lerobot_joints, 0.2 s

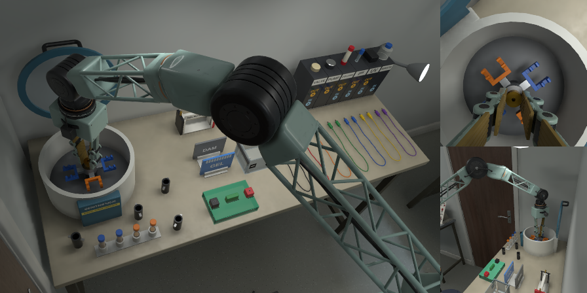R joints -38 54 66 0 59 84, 802 607 985, 0 0 -100, -72 -70 0, 26. Torso joints 156. Base. Camera 95 651 1997, 50 -36 -79, -39 -91 16
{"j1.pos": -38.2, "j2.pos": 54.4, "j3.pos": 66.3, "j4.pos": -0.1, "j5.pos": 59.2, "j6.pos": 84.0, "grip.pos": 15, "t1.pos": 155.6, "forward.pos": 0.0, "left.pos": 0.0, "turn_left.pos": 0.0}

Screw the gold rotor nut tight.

{"j1.pos": -38.2, "j2.pos": 54.5, "j3.pos": 66.0, "j4.pos": 0.0, "j5.pos": 59.7, "j6.pos": 105.1, "grip.pos": 10, "t1.pos": 155.6, "forward.pos": 0.1, "left.pos": 0.0, "turn_left.pos": 0.0}
